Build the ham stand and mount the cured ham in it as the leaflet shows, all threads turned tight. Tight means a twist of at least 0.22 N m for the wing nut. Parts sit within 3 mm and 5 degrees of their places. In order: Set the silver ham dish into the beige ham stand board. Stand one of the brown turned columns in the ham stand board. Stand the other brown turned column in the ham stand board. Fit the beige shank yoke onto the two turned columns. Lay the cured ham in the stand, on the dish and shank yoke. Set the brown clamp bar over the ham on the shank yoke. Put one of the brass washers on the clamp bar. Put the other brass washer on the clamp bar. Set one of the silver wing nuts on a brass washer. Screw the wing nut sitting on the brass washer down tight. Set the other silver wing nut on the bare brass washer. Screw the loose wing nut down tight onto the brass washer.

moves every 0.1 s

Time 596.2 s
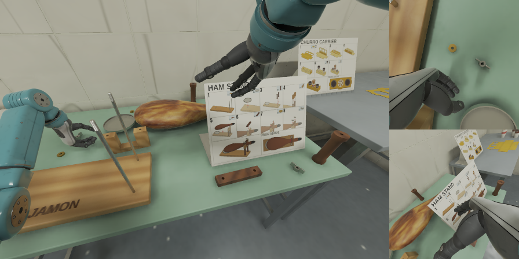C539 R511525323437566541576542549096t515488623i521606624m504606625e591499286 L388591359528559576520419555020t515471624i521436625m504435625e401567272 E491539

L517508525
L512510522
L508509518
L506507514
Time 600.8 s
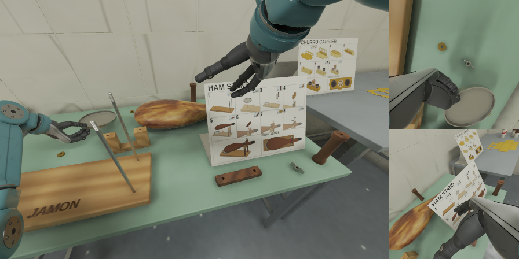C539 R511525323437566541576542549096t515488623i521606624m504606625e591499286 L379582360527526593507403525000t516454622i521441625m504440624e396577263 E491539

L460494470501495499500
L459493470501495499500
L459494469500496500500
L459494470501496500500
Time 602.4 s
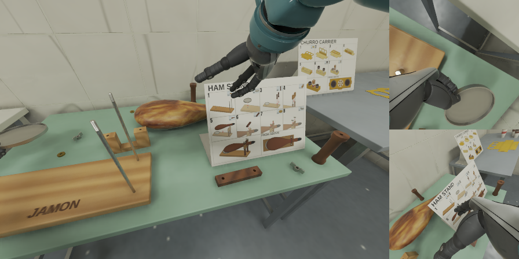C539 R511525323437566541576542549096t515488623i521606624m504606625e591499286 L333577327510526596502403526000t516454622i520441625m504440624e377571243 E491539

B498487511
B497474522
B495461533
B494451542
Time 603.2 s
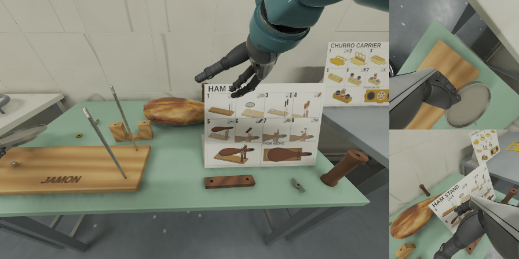C539 R511525323437567541576542549096t515488623i521606624m504606625e591499286 L333577327510526596502403526000t516455622i517441625m504442624e377571243 E491539

B495450544
Lt500477488 B495459536
B496471525
B498484514
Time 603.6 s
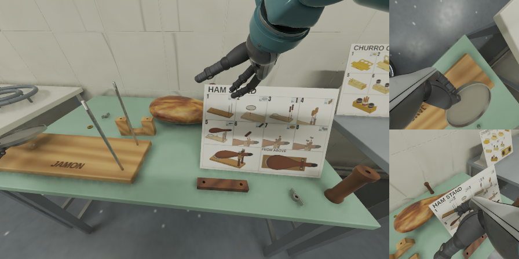C539 R511525323437566541576543549096t515488623i521606624m504606625e590499286 L333576327510526596502403526000t516455622i517441625m504442624e377571243 E491539

hold
hold
hold
Lt500478488i503524489
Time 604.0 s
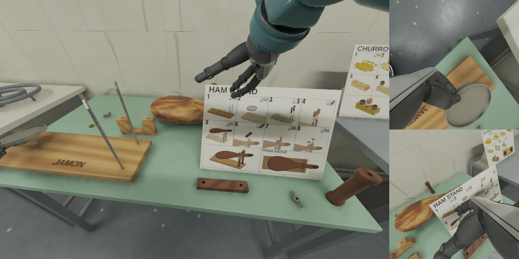C539 R511525323437567541576542549096t515488623i521606624m504606625e591499286 L333577327510526596502403526000t516455622i517441625m504442624e377571243 E491539

hold
hold
Lt500477488i501522490 E501500
E516499
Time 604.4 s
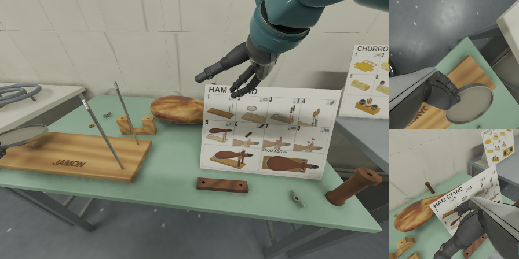C539 R511525323437566541576542549096t515488623i521606624m504606625e591499286 L333577327510526596502403526000t515456622i519442624m504442624e377571243 E491539

E545498
E577496
Li503523489 E601495
E607495
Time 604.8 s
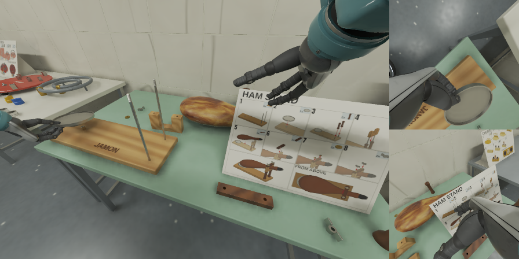C538 R537526315451566556587542526096t515488623i521606624m504606625e603500258 L366577367536526590509403524000t514455622i517442624m503442624e386572275 E506538

E593495
Li501521490 E562497
hold
hold
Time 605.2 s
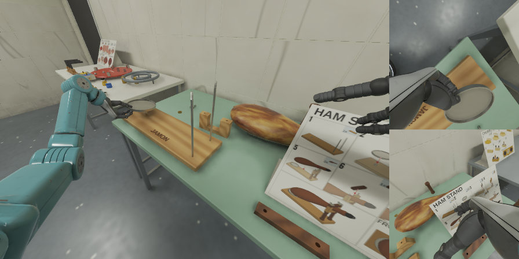C537 R563526298471566569590542497096t515488623i521606624m504606625e607500222 L417577401563526573516403520000t514455622i520443624m504441624e407572308 E525537

hold
hold
hold
hold
L502499500
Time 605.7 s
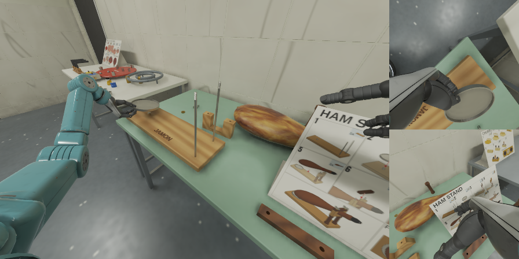C537 R564526297472566569590542496096t515488623i521606624m504606625e607500221 L420577402564526573516403520000t514455622i520443624m504441624e408572309 E526537

L504499500
L504499500
L503498500
hold
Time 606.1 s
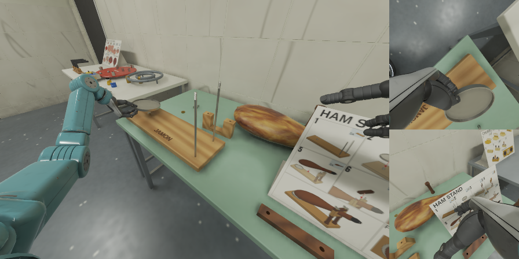C537 R564526297472566569590542496096t515488623i521606624m504606625e607500221 L421577403564526573516403520000t514455622i521443624m504441624e408572309 E526537

hold
hold
Le494498498
Le484493495
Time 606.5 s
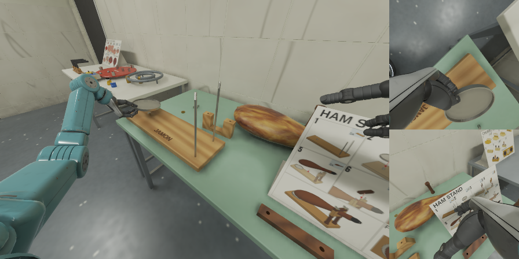C537 R564526297472566569590542496096t515488623i521606624m504606625e607500221 L422577403564526573517403520000t514455622i521443624m504441624e408572309 E526537

Le477490492
Le476487492
Lt503477489e477485492
Le479483493
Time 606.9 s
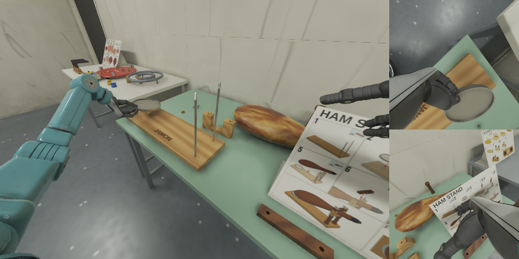C537 R564526297472566569590542496096t515488623i521606624m504606625e607500221 L421577403564526573517403520000t514455622i521443624m504441624e399567306 E526537

Le479481493
Le478476493
Le482477494
L500498500501501499500e484476494
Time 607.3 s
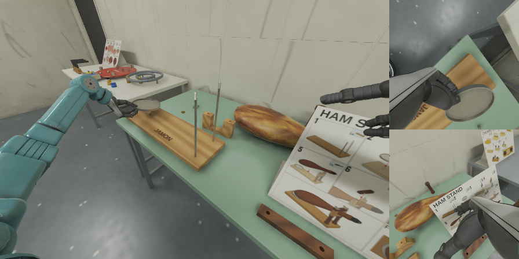C537 R564526297472566569590542496096t515488623i521606624m504606625e607500221 L422577403564526572516403520000t514456623i521443624m504441624e394562304 E526537

Le481469494
Le486475494
L499500499e492483497
Le494484498
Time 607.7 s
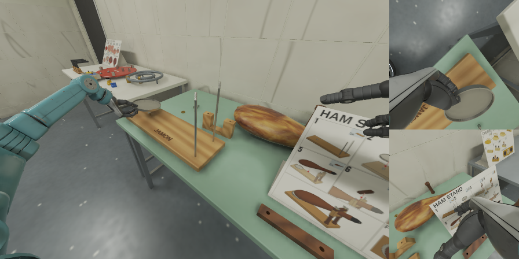C537 R564526297472566569590542496096t515488623i521606624m504606625e607500221 L422577403564526572516403520000t514456623i521443624m504441624e388552302 E526537

hold
hold
hold
hold
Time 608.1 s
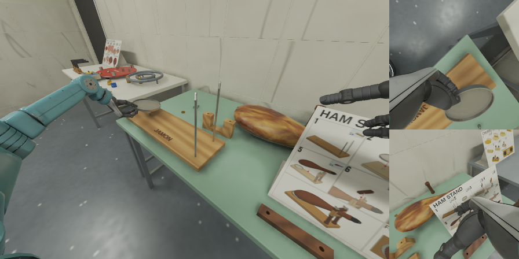C537 R564526297472567569590542496096t515488623i521606624m504606625e607500221 L421578403564526572516403520000t514456623i521443624m504441624e387549301 E526537

hold
L502506500
L505513501
L505515501t504476488i499520491e500501501
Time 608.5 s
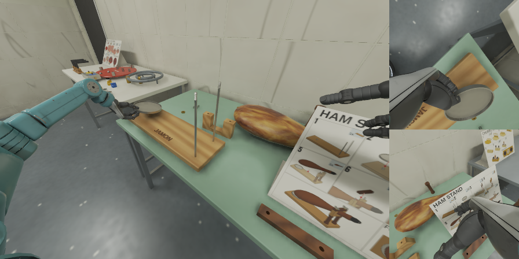C537 R564526297472567569590542496096t515488623i521606624m504606625e607500221 L423581403564526572516403520000t514456623i521443624m504441624e387550302 E526537

L502512501
L499509500
L499508499i497518492
L500505500
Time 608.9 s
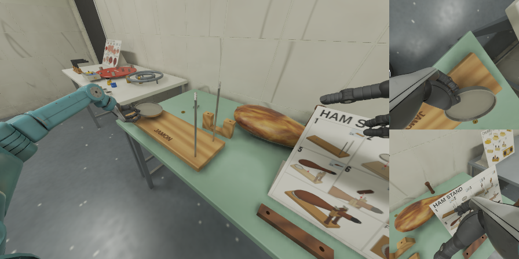C537 R564526297472566569590542496096t515488623i521606624m504606625e607500221 L423585403564525572516403519000t514456623i524444624m504440624e387551301 E526537

hold
hold
Lt505476488i495516492m501510495
hold
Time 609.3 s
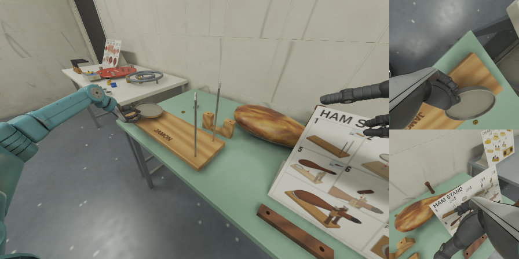C537 R564526297472566569590542496096t515488623i521606624m504606625e607500221 L423586403564525572516403520000t514456623i523444624m504440624e388551302 E526537

L499499499498500502500
L499500499495500504500t506477489i498519491
L499501499493500506500
L498502499492500507500
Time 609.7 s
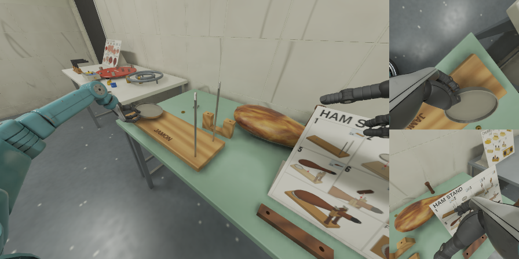C537 R564526297472566569590542496096t515488623i521606624m504606625e607500221 L423587403562535570523406527000t515456623i526445624m504440624e390551304 E526537

L498502499491500508500t506476488i494516492
L498503499491500508500
L498504499491500508500
L498504499491500508500t508476488i498518491
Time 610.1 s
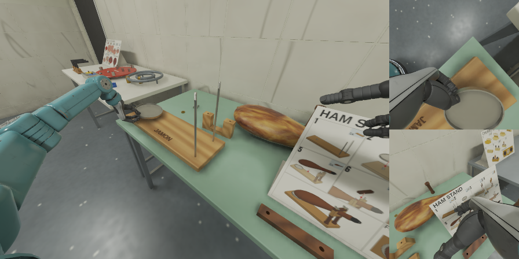C537 R564526297472566569590542496096t515488623i521606624m504606625e607500221 L422588403558550565532413538000t513456623i521444624m504440624e397550309 E526537

L498503499493499507500
hold
hold
hold
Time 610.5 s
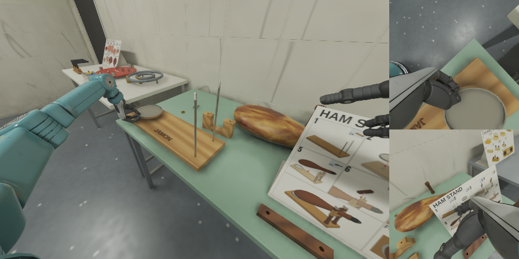C537 R564526297472566569590542496096t515488623i521606624m504606625e607500221 L422589403555555563536416542000t516456623i526443625m504440624e400549312 E526537

L500499500501500499500
hold
L499500499
hold
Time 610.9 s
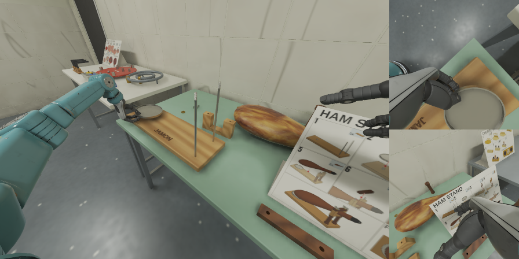C537 R564526297472566569590542496096t515488623i521606624m504606625e607500221 L422589404556553563534415541000t516456623i526443625m504441624e400549312 E526537

L499501499499500502500t506479490m500509496
Lt503490496i497508497m500504498
Lt500501500i500499500m500499500
hold
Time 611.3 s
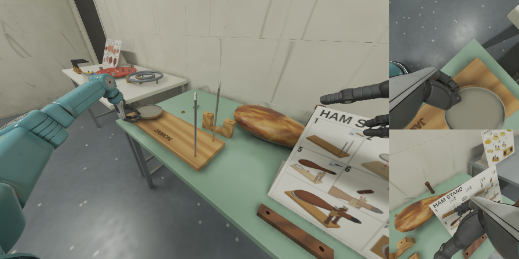C537 R564526297472566569590542496096t515488623i521606624m504606625e607500221 L422589403555555563536416541002t516457623i526441625m504439625e400549312 E526537

Lt500502500i501499500m500499500
L500499500t500502500i500499499m500498499
Lt500504500i501498499m500496499
Lt499511501i498495500m500493500
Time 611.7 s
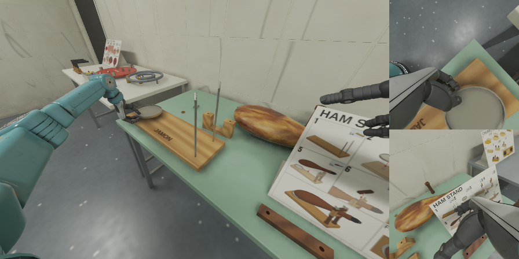C537 R564526297472566569590542496096t515488623i521606624m504606625e607500221 L422589403555555563536416541008t516460623i527438625m504436624e400549312 E526537

Li495495500m500495501
Lt499508501i495496500
Lt500504501i496498500
L494497493499500501500i496500500m500499501
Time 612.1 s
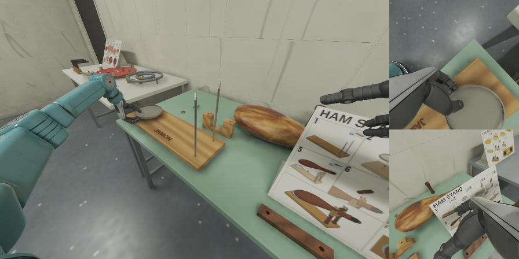C537 R564526297472566569590542496096t515488623i521606624m504606625e607500221 L422589404555555563536416541022t515469624i522432625m504432625e400549312 E526537

L485494484i496501500m500498501
L480483479t500501500
L482472480i500503500m500501500
L488466485i502503500m500503500
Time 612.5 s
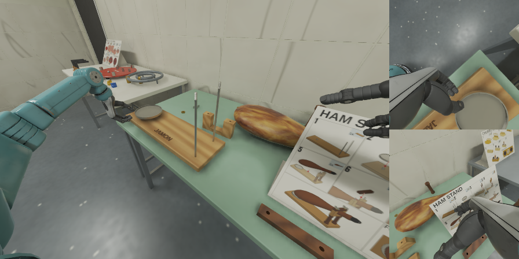C537 R564526297472566569590542496096t515488623i521606624m504606625e607500221 L415580395555556563536417542023t515471625i519434625m504431626e392547306 E526537

L492467491m500504500
L495478495m500504500
L498491498
hold
